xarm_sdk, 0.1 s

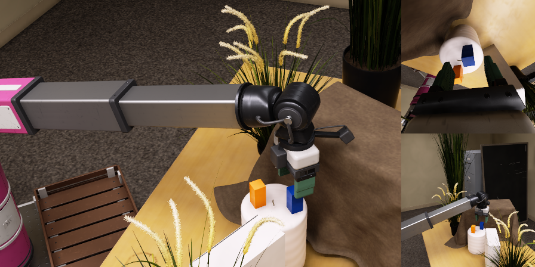R 653 -749 989, 0 0 -100, 0 -100 0, 62. Camera 218 -1568 1859, 22 75 -62, 93 -35 -8
arm.set_servo_cartesian([652.8, -748.6, 988.6, 179.9, 0.0, -0.1])
arm.set_gripper_position(559)

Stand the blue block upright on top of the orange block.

arm.set_servo_cartesian([652.7, -749.1, 962.7, 180.0, 0.0, -0.1])
